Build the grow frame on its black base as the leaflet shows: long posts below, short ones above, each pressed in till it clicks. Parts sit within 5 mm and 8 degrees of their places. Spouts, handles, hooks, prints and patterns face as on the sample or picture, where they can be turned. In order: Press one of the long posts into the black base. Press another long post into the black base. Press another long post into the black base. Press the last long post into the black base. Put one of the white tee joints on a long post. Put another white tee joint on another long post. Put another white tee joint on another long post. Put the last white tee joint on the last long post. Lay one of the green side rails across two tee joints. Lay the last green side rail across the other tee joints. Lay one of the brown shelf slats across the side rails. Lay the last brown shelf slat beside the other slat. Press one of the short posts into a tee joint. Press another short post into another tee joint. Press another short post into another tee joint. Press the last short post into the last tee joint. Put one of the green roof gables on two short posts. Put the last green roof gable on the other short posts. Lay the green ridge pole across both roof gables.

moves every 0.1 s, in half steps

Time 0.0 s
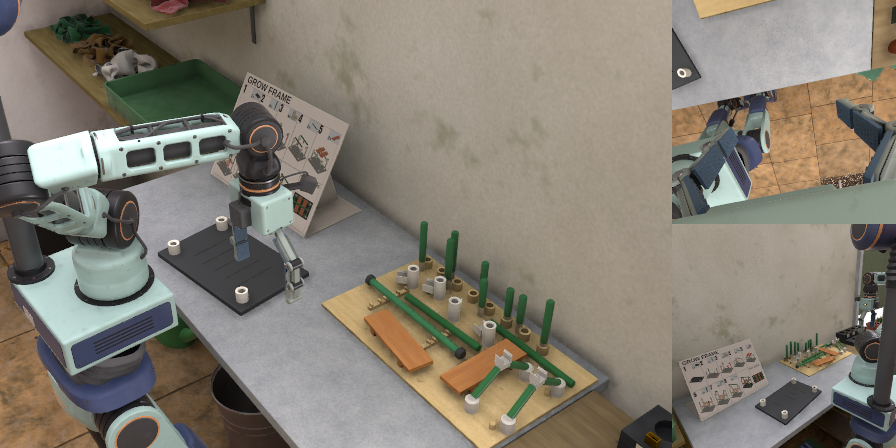C534 R468710524500600500563500422138e386643492

hold
B500498500
B502493498
B503487496
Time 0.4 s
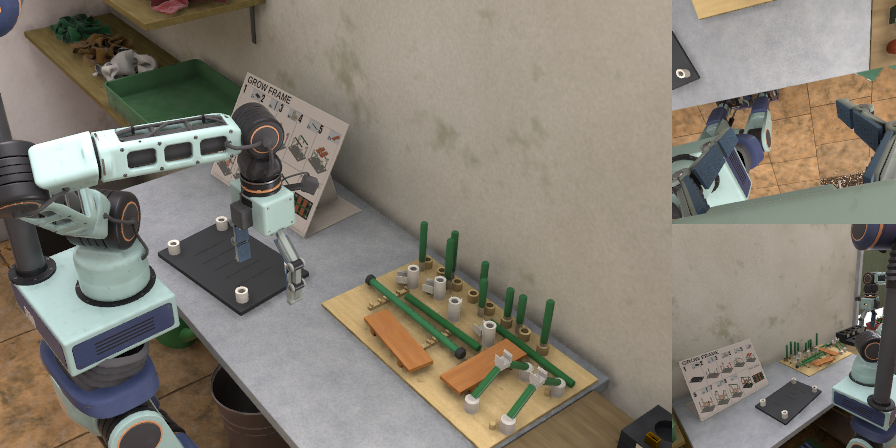C534 R470710523501600500562500422138e387643492

B505480495
B506474494
B507470493
B507468492
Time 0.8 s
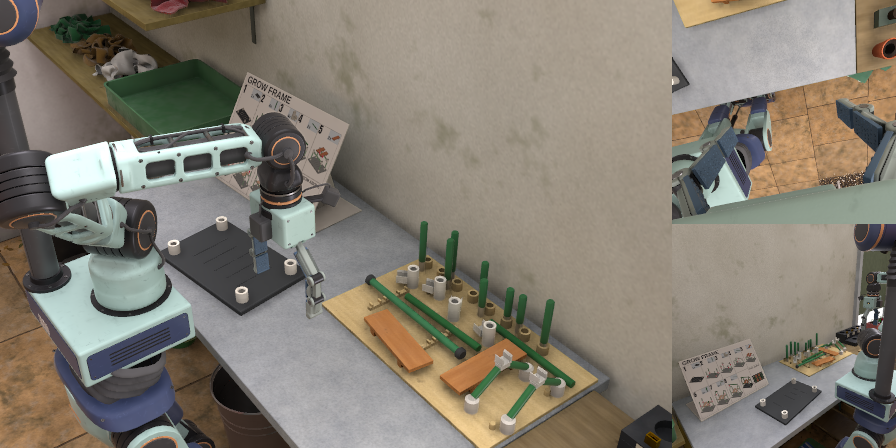C534 R479710514500600500561500421138e394643485

B508466491
B508466491
B508467492
B507470493
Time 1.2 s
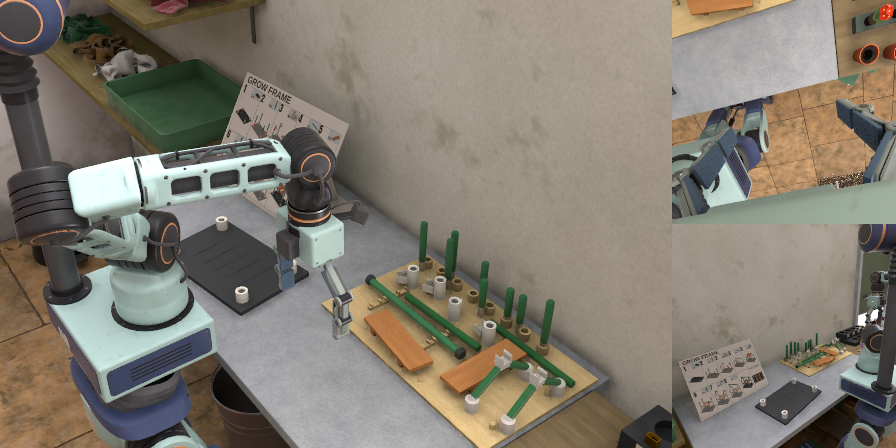C534 R489710502500600500559500419138e404643475

B506474493
B504479494
B503485496
B502491498
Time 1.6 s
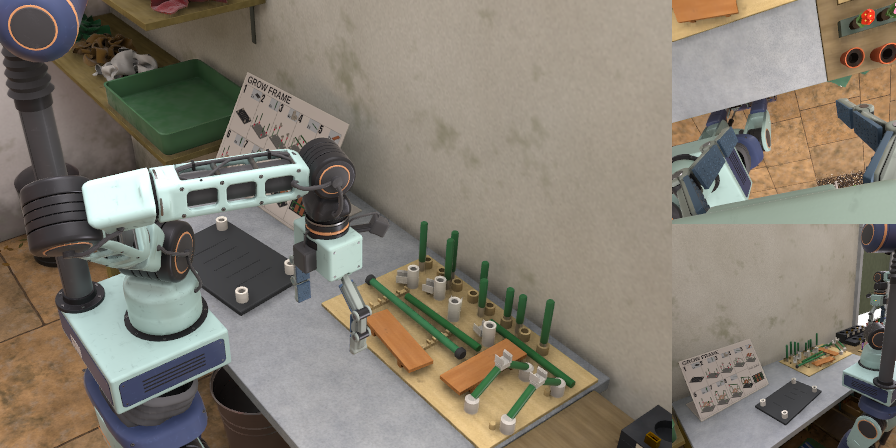C534 R495710495500600500558500418138e410643469

hold
hold
hold
hold
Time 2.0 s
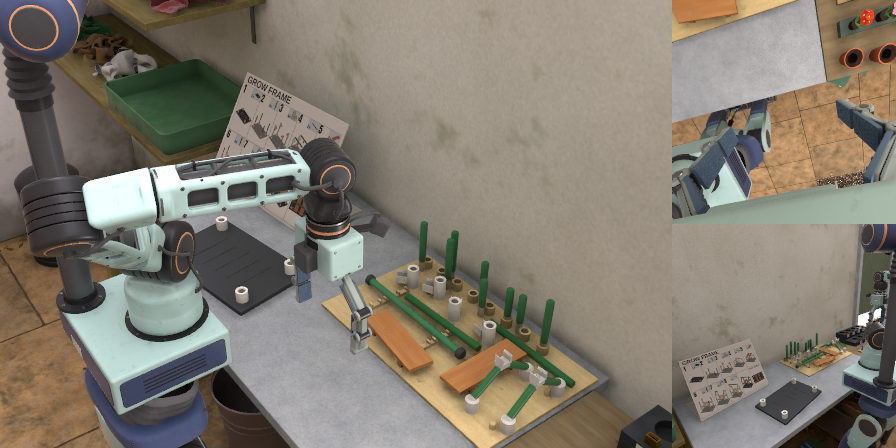C534 R495710495500600500558500418138e411643468

hold
hold
R502496501
R503490502
R505484504498502499500e498484516
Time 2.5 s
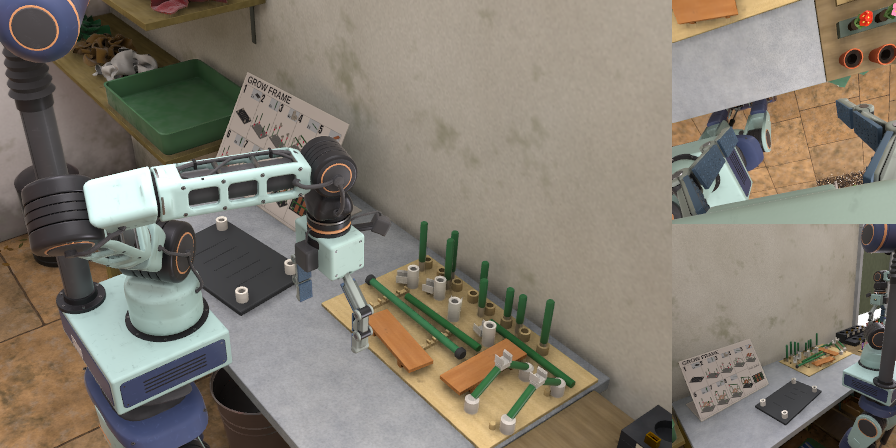C534 R496709495500600500558500418138e411642469

R506478505497504498500e497474525
R509470509498506496500e498470530
R512462514498506496500e499468536
R515456516498506496500e501464543
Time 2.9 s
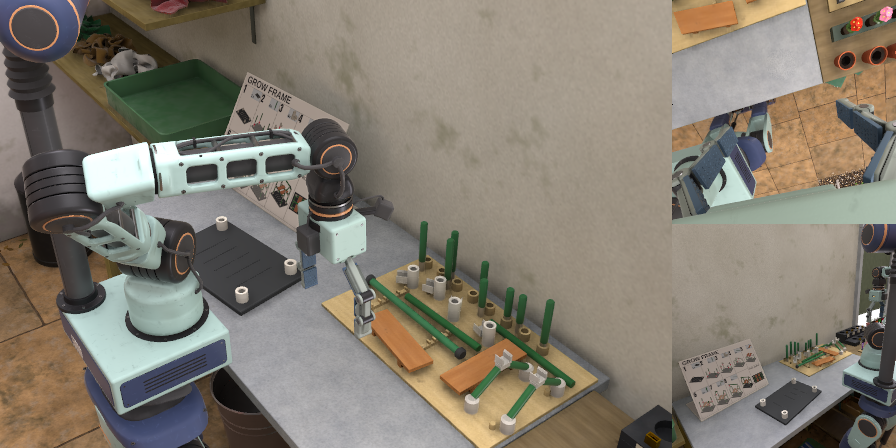C534 R498703497503600498554497416138e410636475

R518452523496506495500e504458550
R523450529496506495500e505454558
R526448536496504495500e509454566
R530446544495504494500e510456571
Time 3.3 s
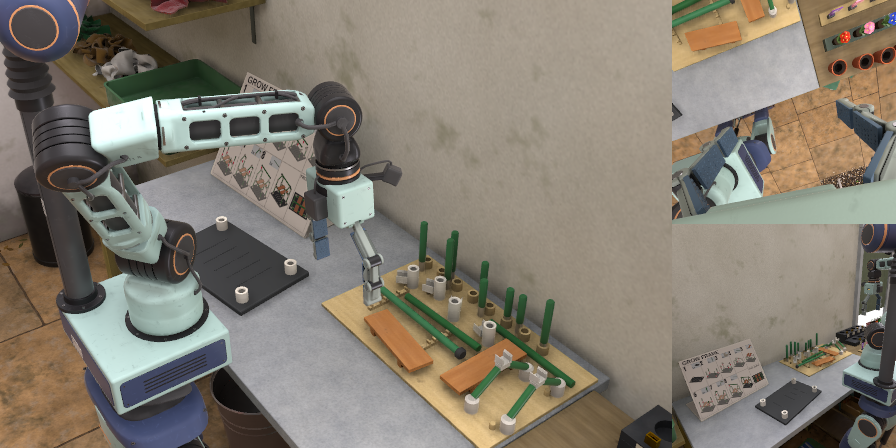C534 R502692503506600496551493414138e412626488

R533446554496504492500e514456579
R537450561496504492500e516458586
R542456568495504494500e524464589
R547462579495502494500e531468597
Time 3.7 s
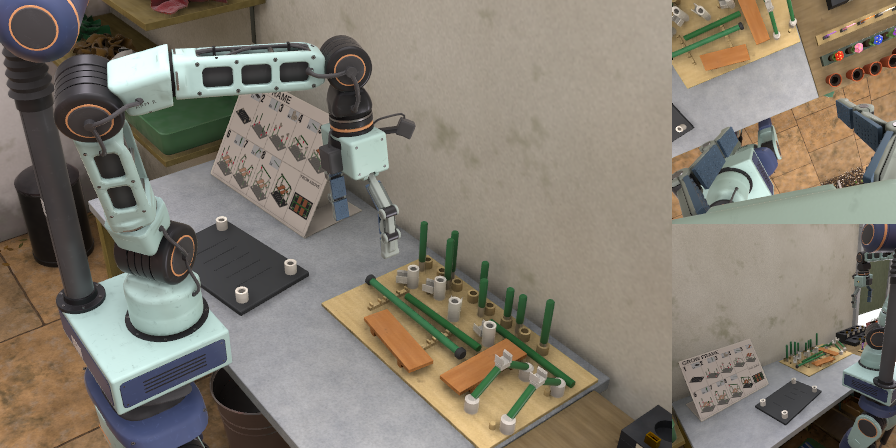C534 R510681516511599491547487413138e416617506

R551472586496500495500e533474598
R552482592496498495500e540480598
R557492596e543488598
R557504601500496497500
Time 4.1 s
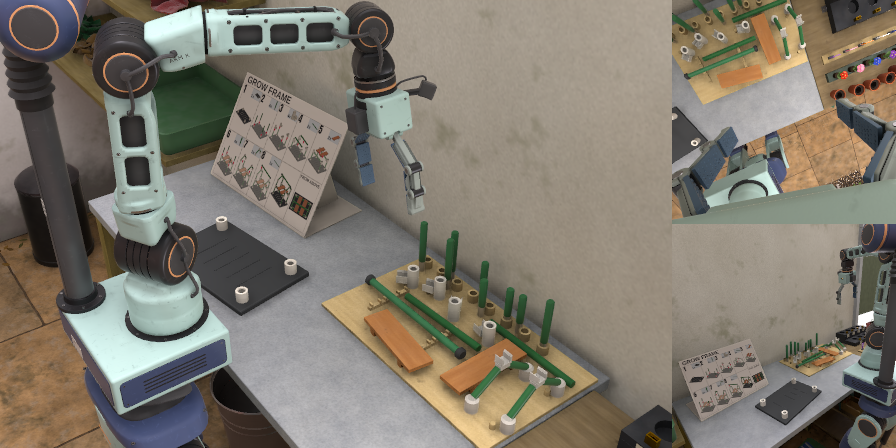C534 R522677536514598489548483414138e425613529

R559516602500496497500
R558530604500496497500e554512589
R556542603500494500500e557520581
R554554599503494502500
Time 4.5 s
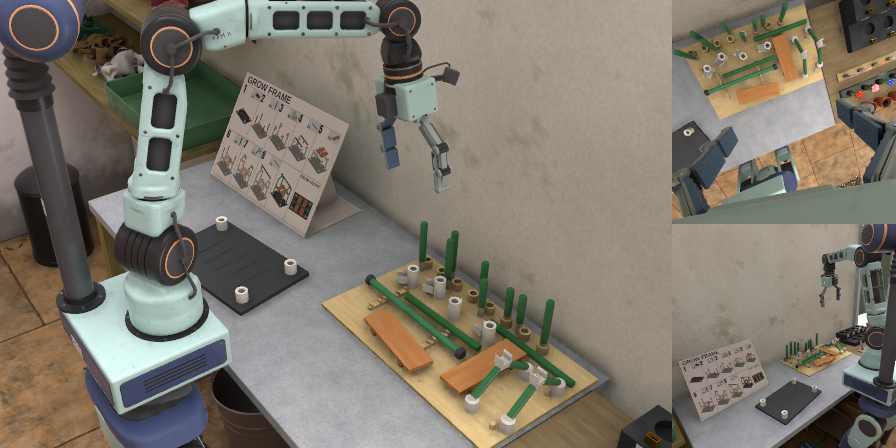C534 R534683559514598488550482415138e438615550

R551562596505494504500
R546570590505494504500
R542576585505496504500
R538578577506496505500
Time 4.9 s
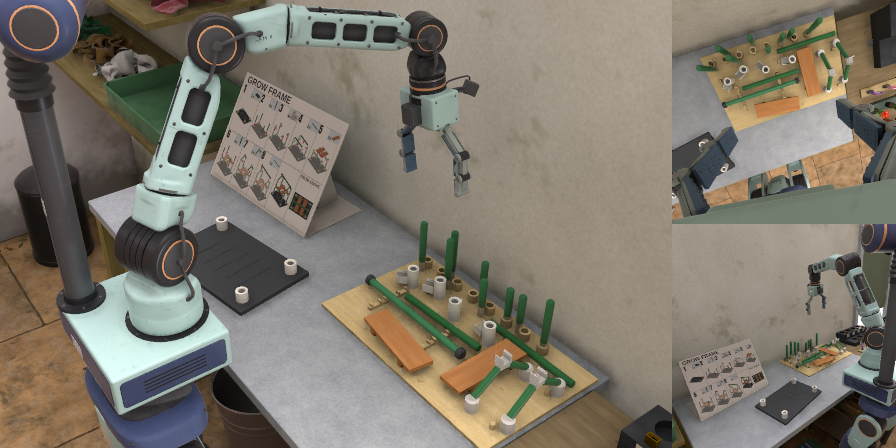C534 R545699579511599491554487417138e451624565

R533578571505496506500
R527578562505496506500
R523576554506498505500
R517570547506498505500e535538530
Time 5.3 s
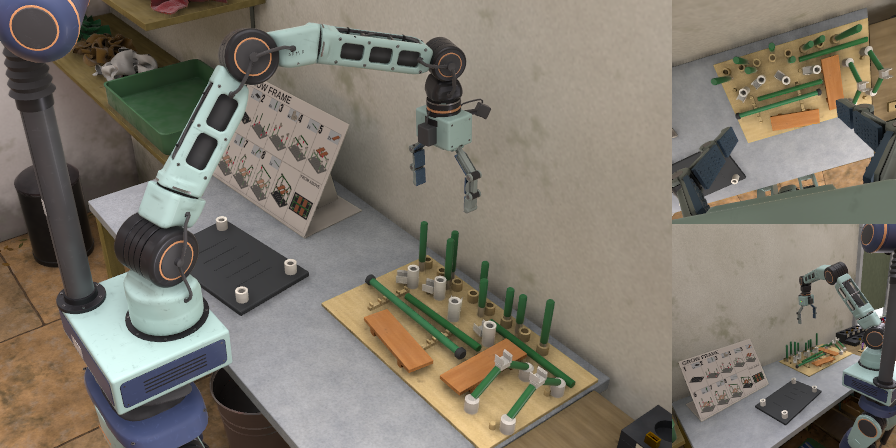C534 R551716593505600495557493418138e463633574

R513560539506498505500e528534526
R509554531506498505500e526530519
R508544523505500504500
R506536519503500502500
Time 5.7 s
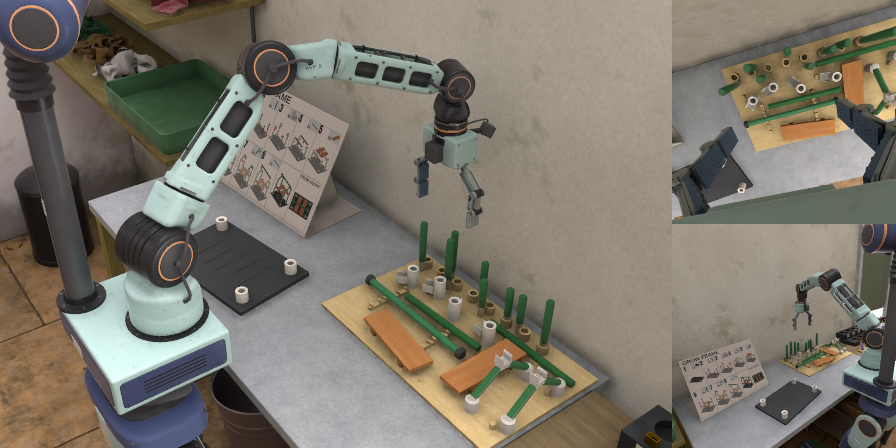C534 R553728600501600499558498418138e469641579

R504524515503500502500
R502512507
hold
hold
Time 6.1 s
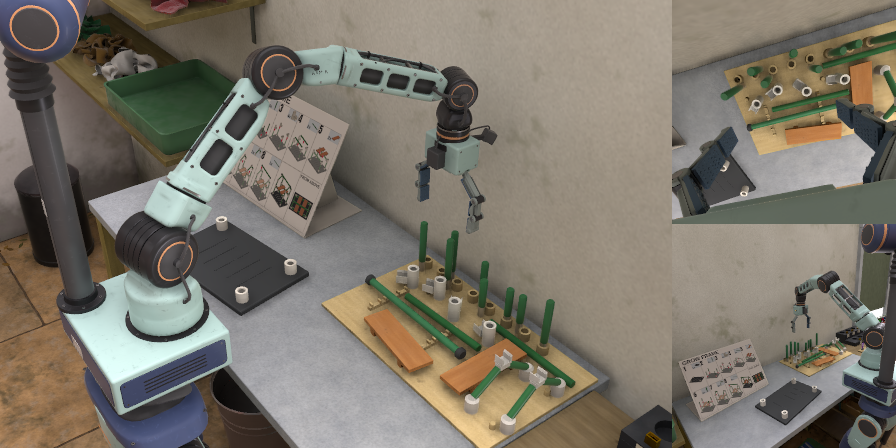C534 R554732602500600500558500418138e471643580

hold
R500502503500500500460
R503506512500500500460
R508514523500500500460
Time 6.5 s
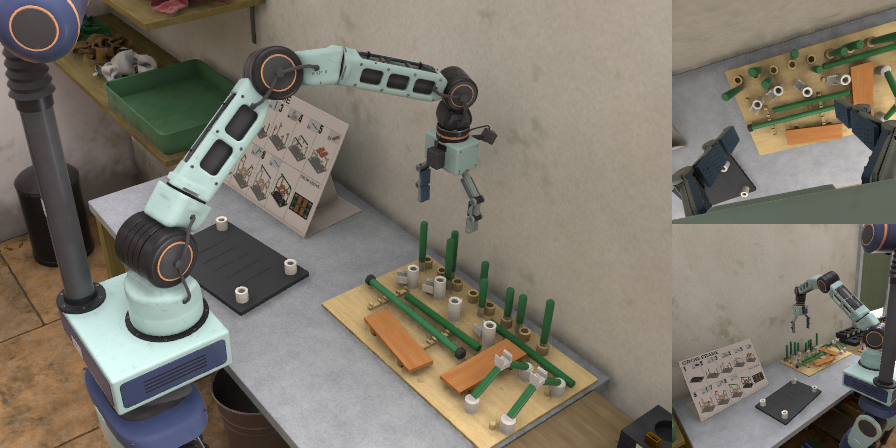C534 R554732603500600500558500418130e471643580

R514526532500500500460
R517536535500500500460
R515542533500500500460
R513542529501500498460
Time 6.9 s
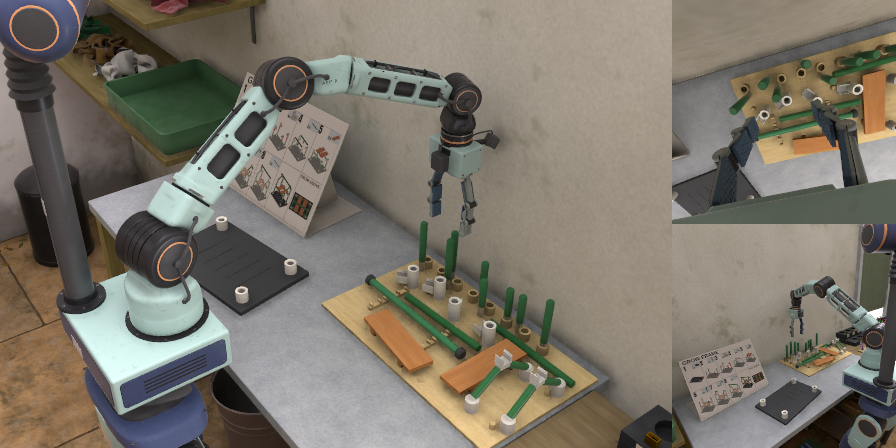C534 R557740611499600500557500418075e475650584

R510532524501500498460
R507524518
R504514508
R502504501
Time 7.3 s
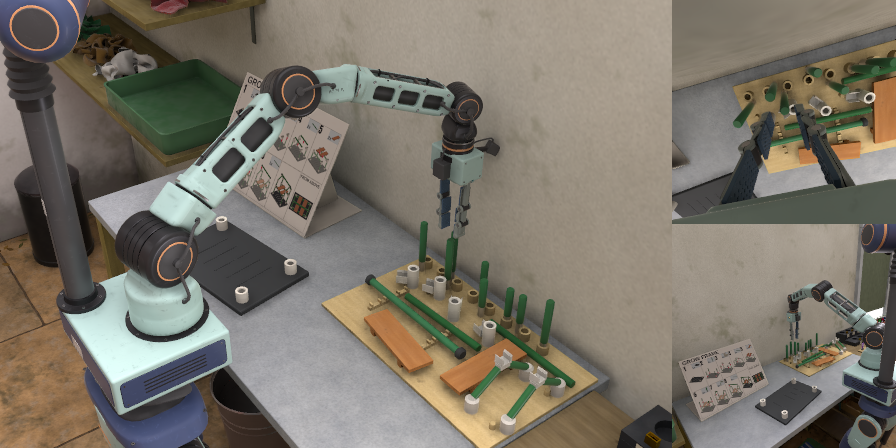C534 R558745614500600500557500418035e478655586

hold
hold
R500524500
R501548498
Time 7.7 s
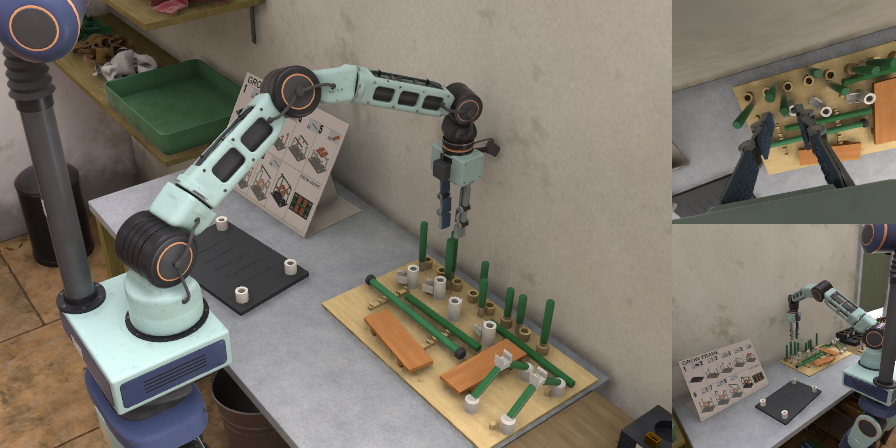C534 R558747614500600500557500418035e478655586

R501558498
R500550500
R500540500
R500528500
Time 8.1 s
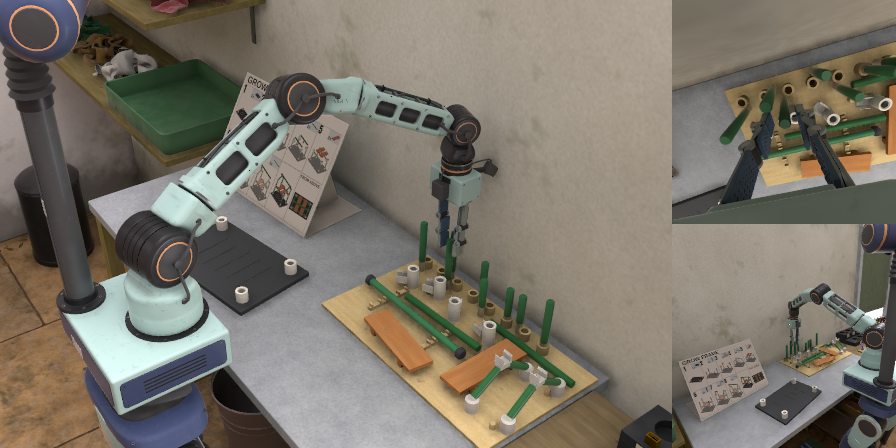C534 R558758614500600500557500418035e480659587

R500514500500498500500
hold
hold
R501498498500500500465
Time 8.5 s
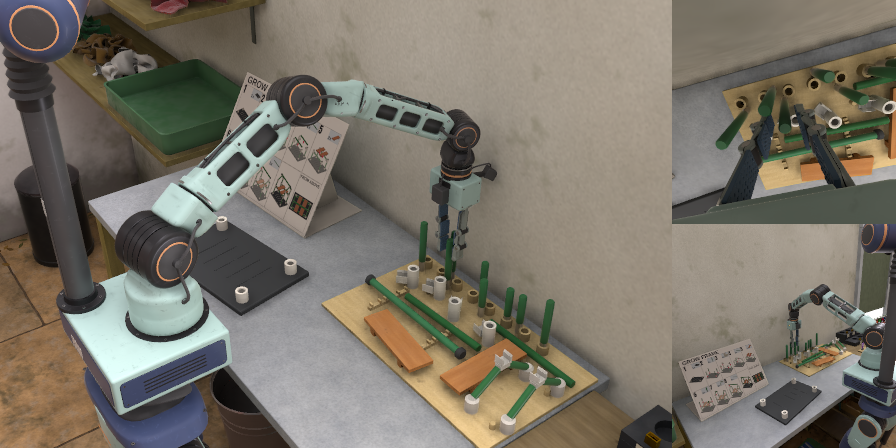C534 R558760614500600500558500419035e480660588

hold
R500500500
hold
hold
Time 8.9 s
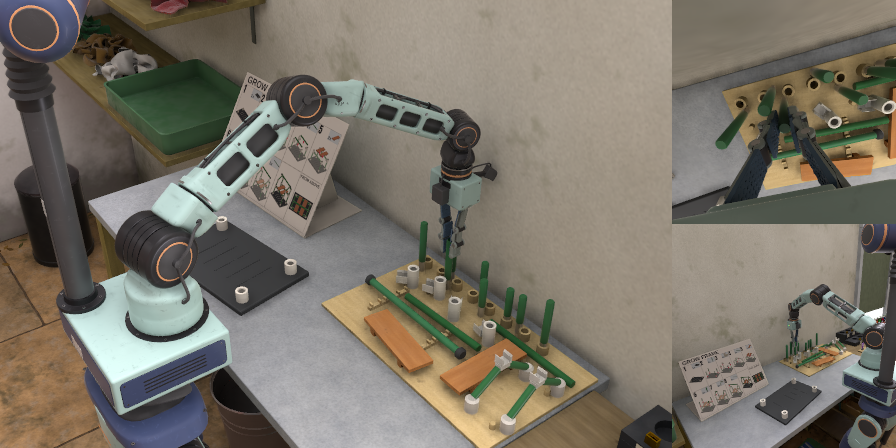C534 R559760614500600500558500418015e480660587

hold
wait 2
R499472502
R492444501e480474500
R468428506
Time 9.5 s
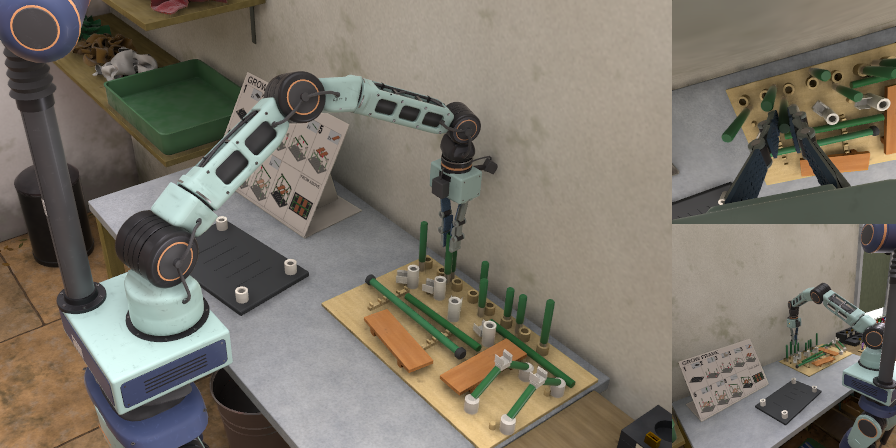C534 R558754614500600500558500418015e478657587

R441432514
R419444520
R406460521
R402474523
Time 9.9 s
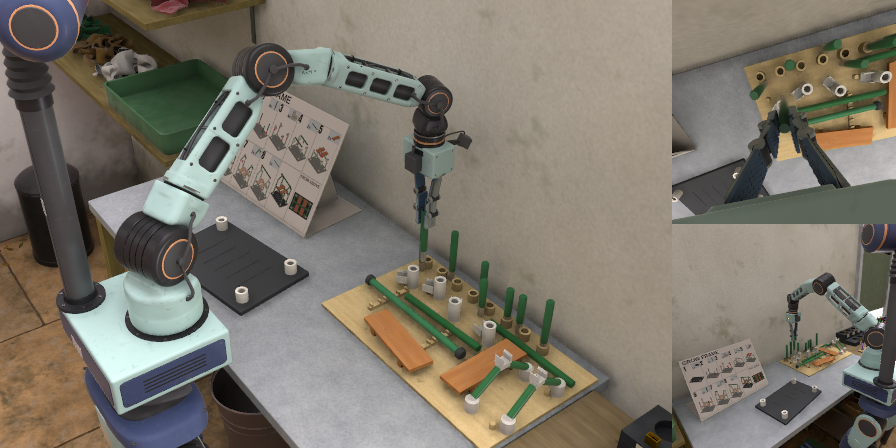C534 R542742618501600500558500419015e464643587

R398480525
R398484525
R396490523
R396494523
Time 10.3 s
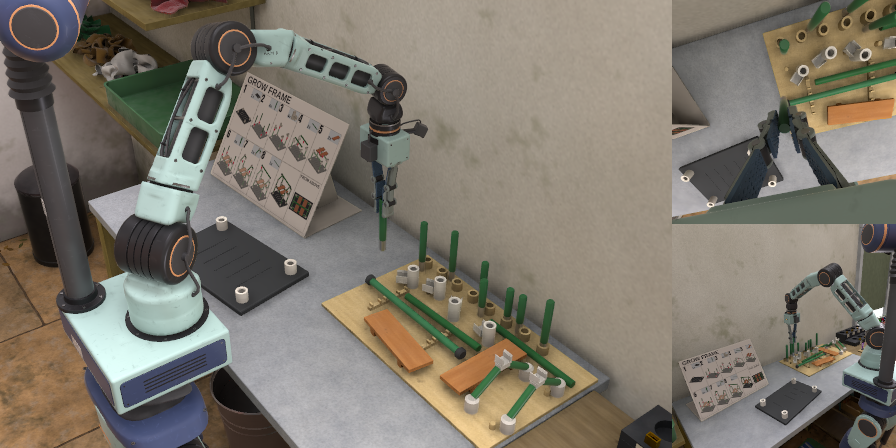C534 R519738623501600500558500419015e448632584

R399494523
R398496525e439474482
R396500523e441478482
R396502523e448478480
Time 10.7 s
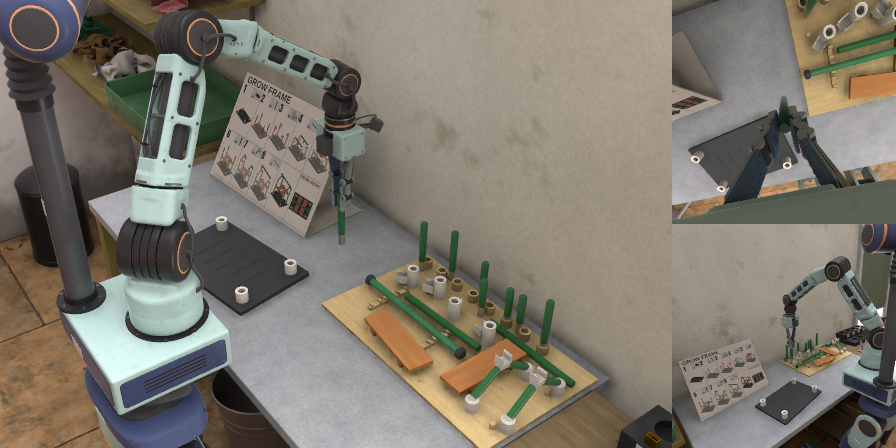C534 R497737628501600500558500419015e435626580

R399502523e454480479
R398502525e457484481
R398504525
R397506526
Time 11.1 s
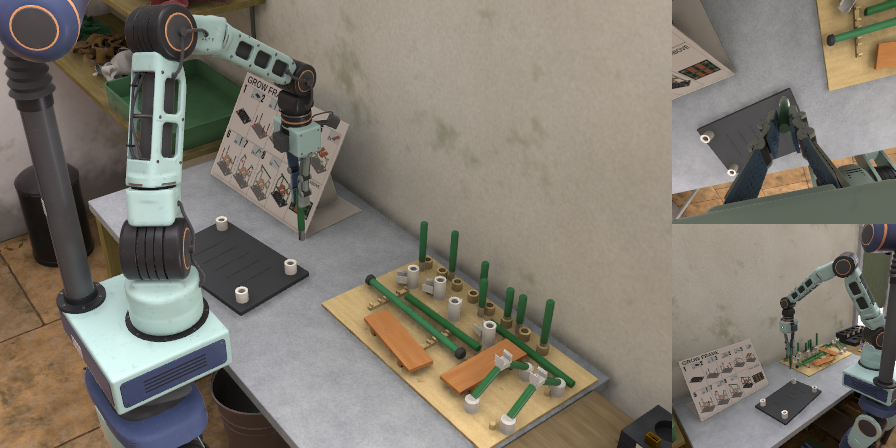C534 R474738633500600500558500418015e425622576

R398506525
R398508525
R396508523
R396510523
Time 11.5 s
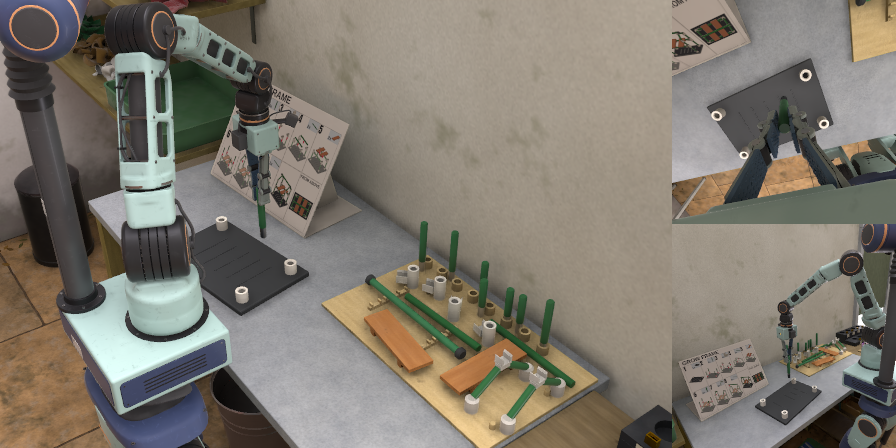C534 R452740639500600500558500418015e418621573

R396510523
R398512525
R398512525502500501500e459508505
R398514525e457510508
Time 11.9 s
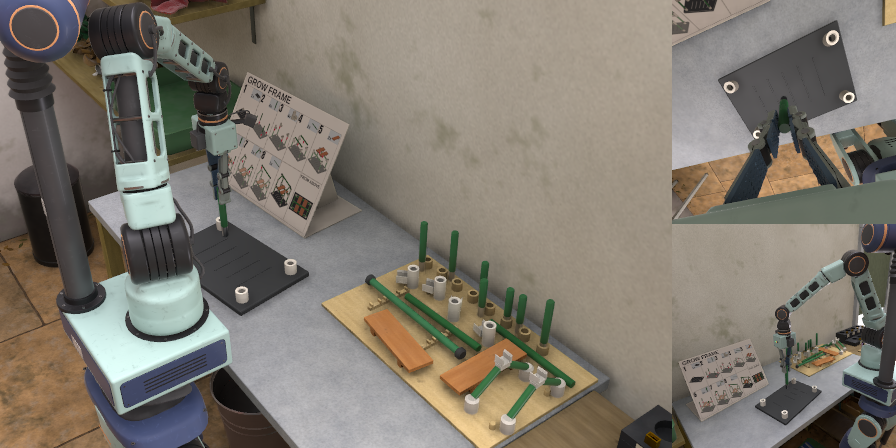C534 R429742644500600500558500418015e410622574

R398514525
R398516525500500500500
R404518524
R420520518
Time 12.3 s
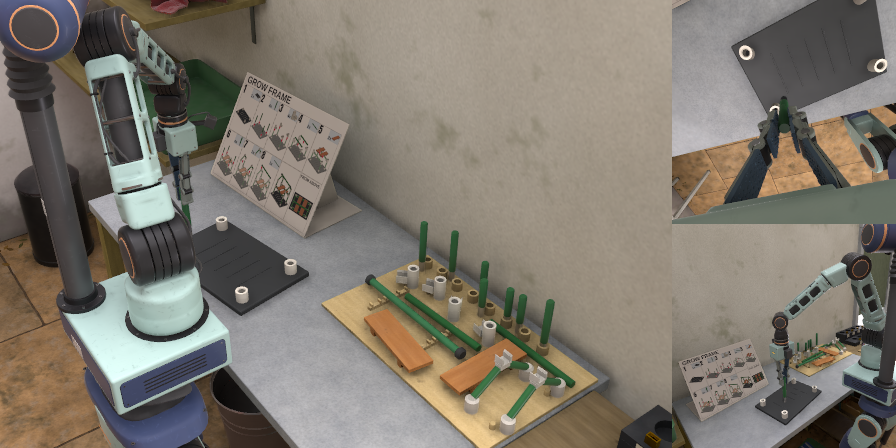C534 R407746649501600499558499418015e401625577

R441520514
R467512508
hold
hold
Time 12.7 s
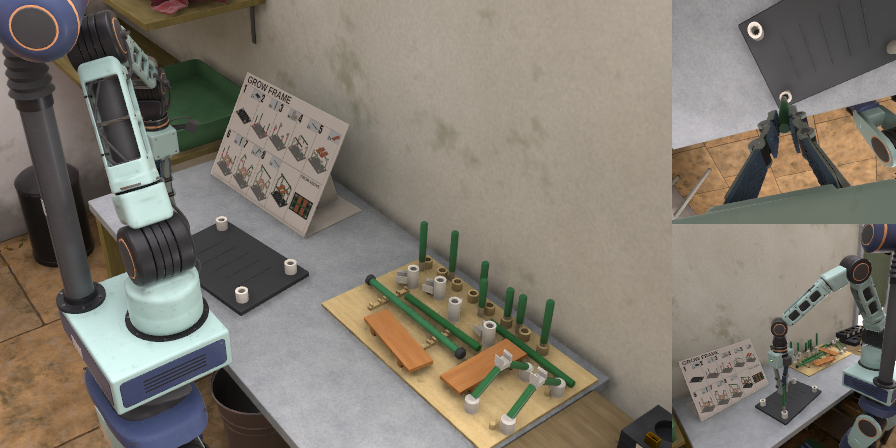C534 R398749651500600500558499418015e397627579

hold
R502512497
R504526495
R504534495
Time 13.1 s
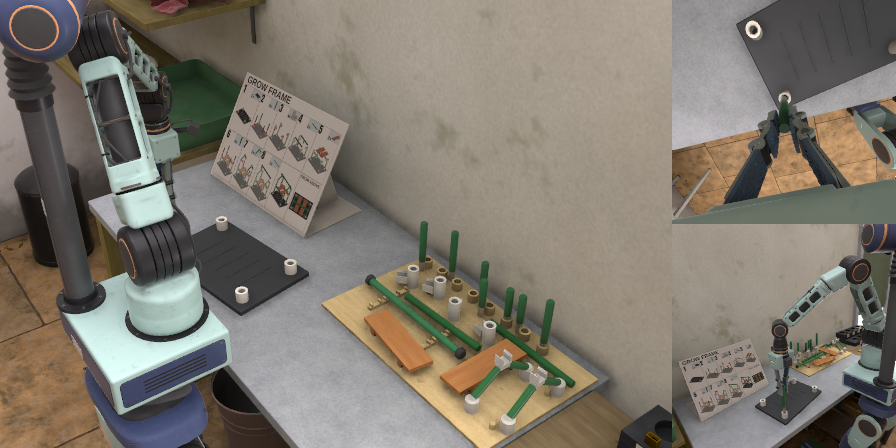C534 R399751650500600500558500418015e397628580

R501534498
R500534500
R498534499
R500532500502500501500
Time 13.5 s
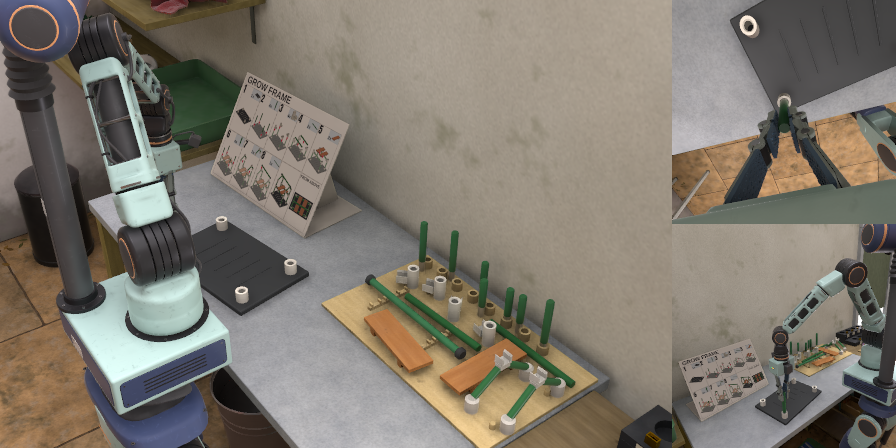C534 R399758650500600500558500418015e396630583

R500536500
R500538500
hold
hold
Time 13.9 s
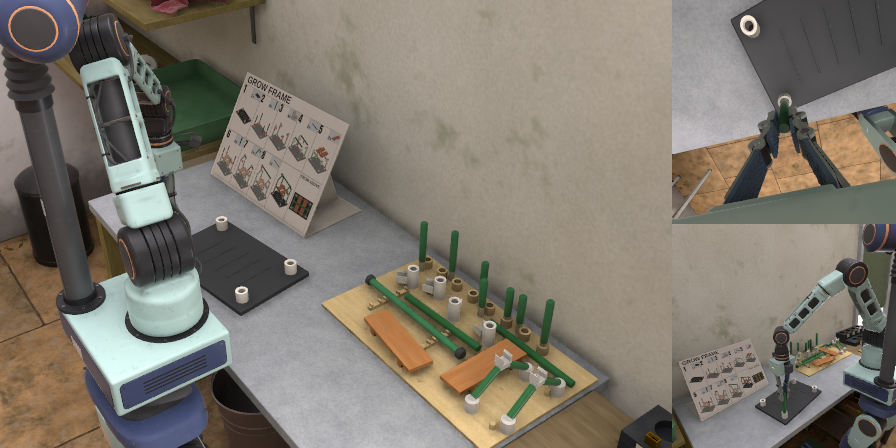C534 R399758650499600501558501418015e397630584

R500516500
R500498500
R500494500
hold
hold
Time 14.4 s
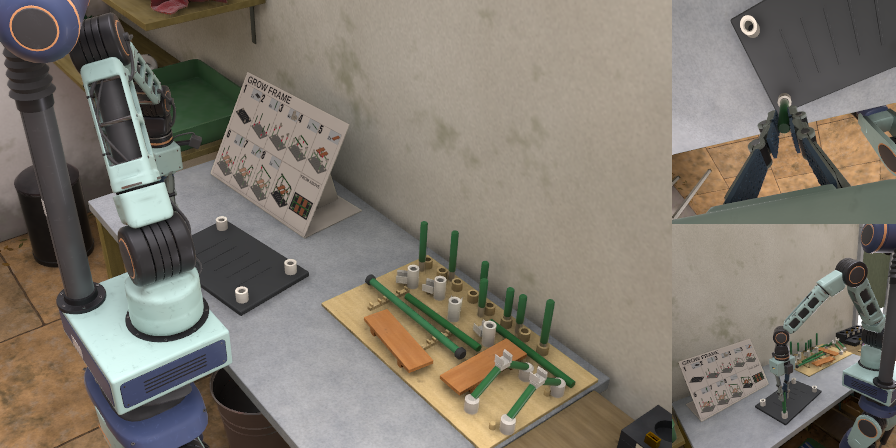C534 R399758650500600501558501418015e397630582

R500494500498500499514
hold
hold
hold
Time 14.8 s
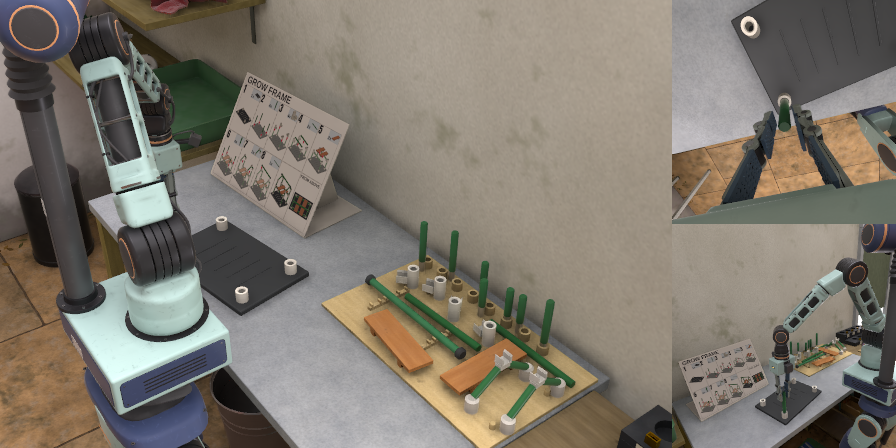C534 R399757650500600501558500418029e397630582

hold
hold
hold
Re509498501
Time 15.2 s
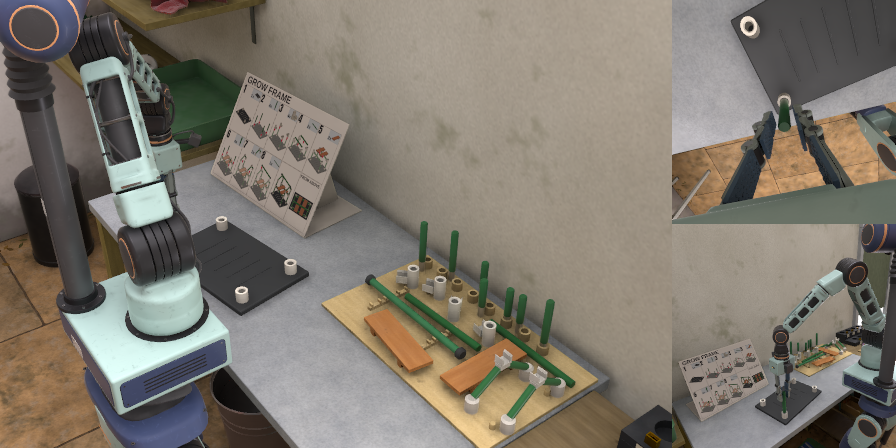C534 R399757650500600500558500418029e397630582

Re519496504
R502492501
R502468501
R506448499
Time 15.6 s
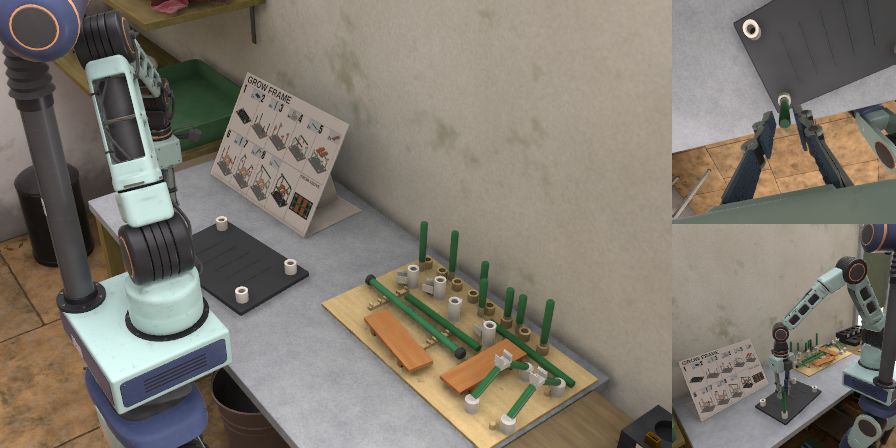C534 R399753650500600500558500418029e400628581

R525446493
R549454491
R577466487501500498500
R595478482501500498505
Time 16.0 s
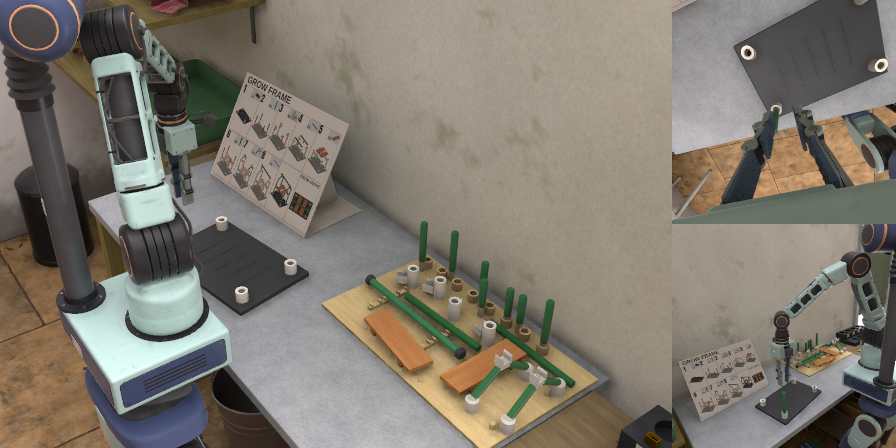C534 R412744648501600501558501418029e405623575

R606484481501500496500
R606488481501500496500
R606490481502500497500
R607494479502500497500
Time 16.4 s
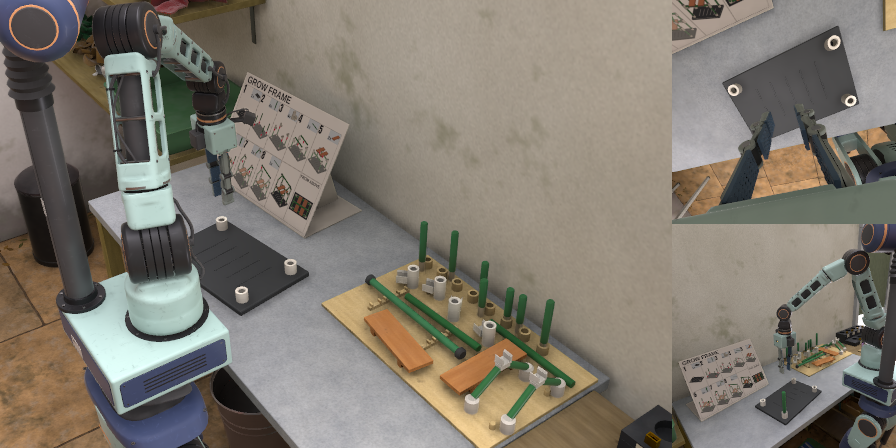C534 R435741643503600503558501418034e413621572

R607496482502500494500
R605498482
R603500481501500496500
R606500481504500495500
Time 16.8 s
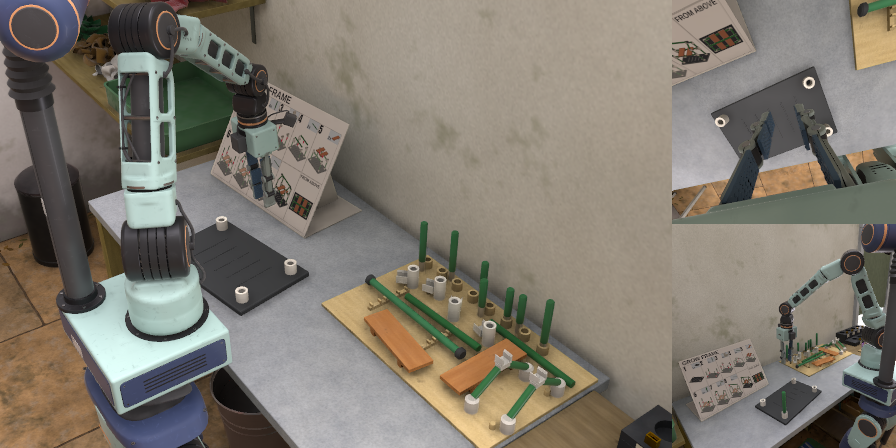C534 R459741639506600504558500419034e420620572

R606500481504500495500
R605500482
R605502482502502494500
R605502482
